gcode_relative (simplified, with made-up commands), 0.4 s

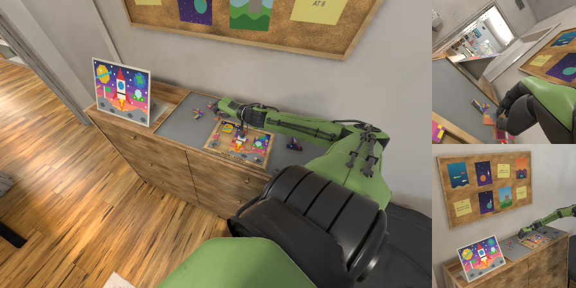R 534 -423 85, 62 -9 -78, 77 28 58, 5, tips 15 37 124, 24 56 125, 6 57 125, -10 41 63. Base. Head -40 52. Camera 108 -50 575, 47 -39 -79, -64 -77 0

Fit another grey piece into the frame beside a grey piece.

G91 G1 X-36.2 Y21.6 Z-1.7 A-2.6 B12.1 C23.9 S0.0
